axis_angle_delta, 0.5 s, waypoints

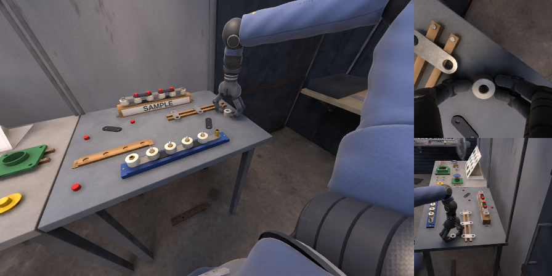R 677 -423 3, 0 1 -100, -86 -51 -1, 44, tips 0 -35 159, 15 32 160, -15 33 160. Base. Camera 132 -43 384, 69 -33 -64, -43 -90 0

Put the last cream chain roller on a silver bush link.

position: 0.0 0.0 -0.1; rotation: -0.94 -0.27 -0.21 0.1; gripper: 3.7; thumb: 0.0 0.3 0.0; index: 0.0 -0.5 0.0; middle: 0.0 -0.5 0.0
base: 0.0 0.0 0.0
